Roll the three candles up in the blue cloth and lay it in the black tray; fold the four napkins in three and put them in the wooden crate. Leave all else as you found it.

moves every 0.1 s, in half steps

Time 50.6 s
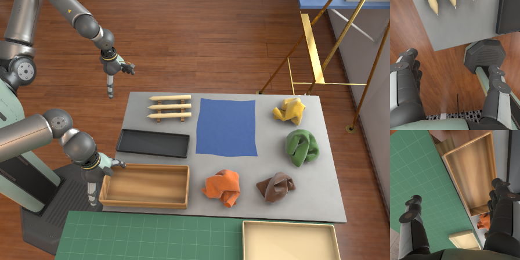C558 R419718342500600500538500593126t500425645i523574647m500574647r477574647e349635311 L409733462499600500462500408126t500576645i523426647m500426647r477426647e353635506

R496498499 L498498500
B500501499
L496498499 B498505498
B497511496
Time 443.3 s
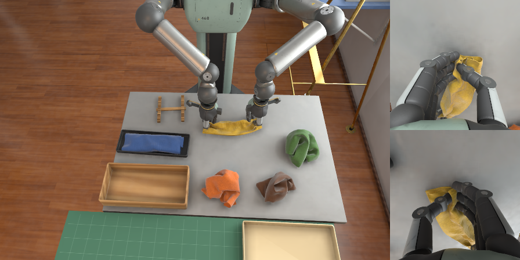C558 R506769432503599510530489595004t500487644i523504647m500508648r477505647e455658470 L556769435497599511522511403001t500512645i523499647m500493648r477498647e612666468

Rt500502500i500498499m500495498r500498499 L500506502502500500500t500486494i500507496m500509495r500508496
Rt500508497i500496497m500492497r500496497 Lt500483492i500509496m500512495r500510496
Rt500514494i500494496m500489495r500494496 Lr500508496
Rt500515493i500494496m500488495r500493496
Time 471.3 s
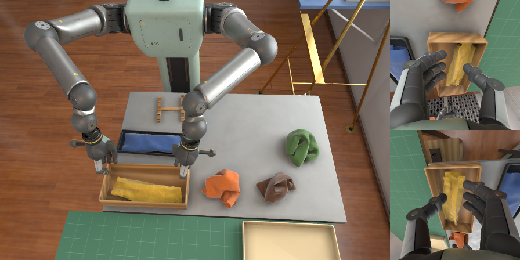C558 R410736365504598482506518598030t500476645i523523647m500523647r477523647e370652441 L477741362478597486494484401030t500523644i523477647m500475646r477475646e544659426

L475536477501496474500t500498501i500503500m500504501r500504501
L475536479499496476500t500499501i500503500m500503501r500503501
L477536483499496480500m500504500r500504500
L483538487499498486500t500496499i500503499m500502499r500502499
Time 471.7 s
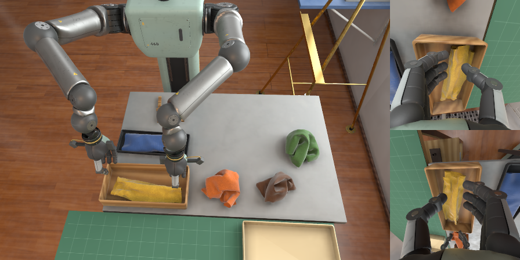C558 R410736365504598482506518598030t500476645i523523647m500523647r477523647e370652441 L472750357496599486494486401024t500521645i523480646m500479647r477479647e523662422

L490546493t500499500i500501500m500502500r500502500
L496548494498500498500t500497499i500501500m500502500r500502500
L498546498t500501500i500500501m500501500r500501500
L498540500
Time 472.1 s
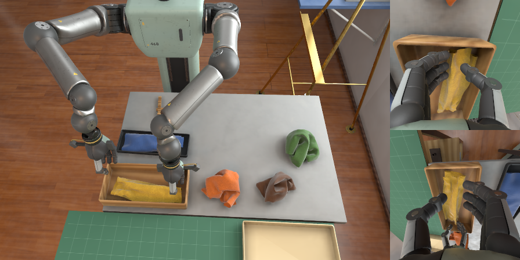C558 R410736365504598482506518598030t500476645i523523647m500523647r477523647e370652441 L470760355499599486494486401020t500519644i523481646m500481646r477481646e517668421

L500530500t500502501
L500520500500500500500t500501501
L500510502
hold
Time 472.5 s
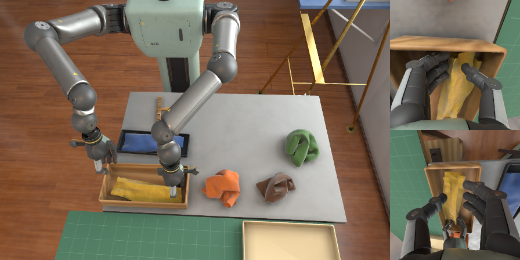C558 R410736365504598482506518598030t500476645i523523647m500523647r477523647e370652441 L470766354499599486494486401021t500521645i523481647m500482646r477481646e516671420

hold
L502498502
hold
Lt500498500i500502500m500501500r500501500
Lt500495500i500506500m500504500r500504500
Lt500495500
